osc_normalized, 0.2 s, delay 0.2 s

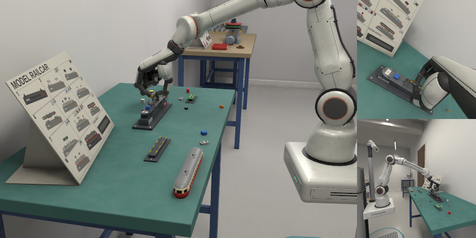R 665 -189 72, 0 -1 -100, 98 -18 0, 2, tips 25 49 154, 26 81 156, 9 64 89, -14 61 79, -31 59 72. Base. Camera 486 1193 485, 6 -94 -34, -100 -6 0

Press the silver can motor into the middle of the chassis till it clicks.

[0.000, 0.005, -0.046, 0.000, 0.000, 0.000, 1.00, 0.000, 0.000, 0.000, 0.000, 0.000, 0.000, 0.000, 0.000, 0.000, 0.000, 0.000, 0.000, 0.000, 0.000, 0.000, 0.000, 0.000, 0.000]
